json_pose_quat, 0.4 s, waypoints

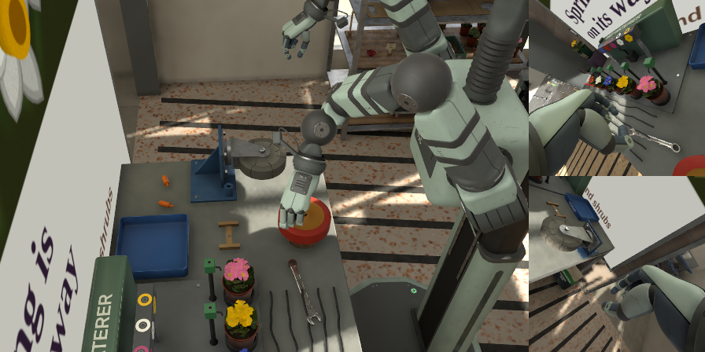R 379 -396 242, 0 0 -100, 97 25 0, 8, tips 13 24 104, 13 54 105, 6 37 62, -8 34 55. L 428 144 206, 1 0 -100, -41 -91 0, 13, tips 14 -20 90, 15 -55 90, 5 -37 61, -8 -34 55. Base. Camera 524 860 1082, -4 -69 -72, -100 4 2
{"right": {"position": [0.379, -0.396, 0.242], "rotation": [0.002, 0.614, 0.789, 0.000], "gripper": 0.008, "thumb": [0.013, 0.024, 0.104], "index": [0.013, 0.054, 0.105], "middle": [0.006, 0.037, 0.062], "ring": [-0.008, 0.034, 0.055]}, "left": {"position": [0.428, 0.144, 0.206], "rotation": [0.001, -0.978, 0.208, -0.004], "gripper": 0.013, "thumb": [0.014, -0.020, 0.090], "index": [0.015, -0.055, 0.090], "middle": [0.005, -0.037, 0.061], "ring": [-0.008, -0.034, 0.055]}, "base": [0.000, 0.000, 0.000]}

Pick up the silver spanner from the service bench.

{"right": {"position": [0.393, -0.379, 0.230], "rotation": [0.000, 0.579, 0.816, -0.001], "gripper": 0.011, "thumb": [0.012, 0.023, 0.105], "index": [0.013, 0.056, 0.105]}, "left": {"position": [0.416, 0.167, 0.186], "rotation": [0.002, -1.000, 0.016, -0.002], "thumb": [0.014, -0.021, 0.090], "index": [0.014, -0.058, 0.091], "middle": [0.005, -0.037, 0.062], "ring": [-0.008, -0.034, 0.056]}}
